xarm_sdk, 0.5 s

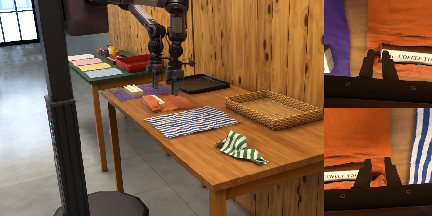R 417 -123 78, -9 0 -100, -5 -100 0, 23. L 398 71 77, -9 0 -100, -5 -100 0, 14. Base. Camera -367 -1773 588, 38 87 -30, 91 -41 -6
right.set_servo_cartesian([417.3, -123.0, 78.2, -180.0, 5.0, -2.9])
right.set_gripper_position(175)
left.set_servo_cartesian([397.7, 71.0, 77.4, 179.9, 5.4, -3.1])
left.set_gripper_position(106)
base.move(0.0, 0.0, 0.0)

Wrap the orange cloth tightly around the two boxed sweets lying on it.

right.set_servo_cartesian([443.9, -127.3, 70.6, -180.1, 2.7, -2.9])
left.set_servo_cartesian([399.7, 52.2, 75.9, 175.7, 2.8, -3.0])
left.set_gripper_position(83)
base.move(-0.1, 0.1, 0.0)
